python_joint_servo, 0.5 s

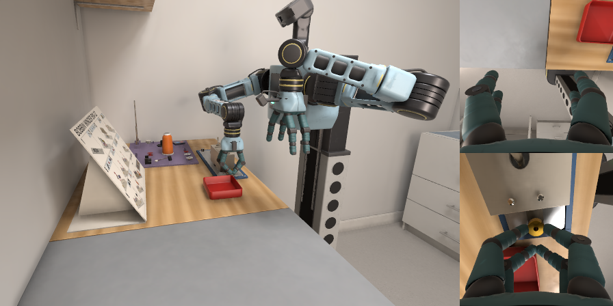R joints 73 10 -92 105 -107 90 103, 332 53 35, 0 0 -100, -99 14 0, 19, tips 18 -18 130, 19 17 131, -19 6 127, -19 -6 127. L joints 97 103 -75 138 -74 106 -54, 285 361 219, 0 0 -100, 0 -100 0, 112, tips 19 66 131, 19 -66 131, -19 -66 131, -19 66 131. Torso joints 679. Base. Camera 658 1001 406, -30 -91 -29, -95 31 2
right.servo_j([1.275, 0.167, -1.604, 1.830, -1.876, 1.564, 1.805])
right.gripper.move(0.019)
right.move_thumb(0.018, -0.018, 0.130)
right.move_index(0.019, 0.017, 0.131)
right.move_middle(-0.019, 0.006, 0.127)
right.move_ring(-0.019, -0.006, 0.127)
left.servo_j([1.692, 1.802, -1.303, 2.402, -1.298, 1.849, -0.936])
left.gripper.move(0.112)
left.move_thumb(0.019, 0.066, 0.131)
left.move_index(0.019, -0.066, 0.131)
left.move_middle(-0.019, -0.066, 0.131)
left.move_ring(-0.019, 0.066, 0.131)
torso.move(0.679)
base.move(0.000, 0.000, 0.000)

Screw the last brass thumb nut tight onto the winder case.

right.servo_j([1.259, 0.170, -1.588, 1.818, -1.885, 1.579, 1.987])
right.gripper.move(0.028)
right.move_thumb(0.018, -0.023, 0.130)
right.move_index(0.019, 0.022, 0.130)
right.move_middle(-0.019, 0.010, 0.128)
right.move_ring(-0.019, -0.010, 0.128)
left.servo_j([1.692, 1.803, -1.304, 2.401, -1.299, 1.849, -0.937])
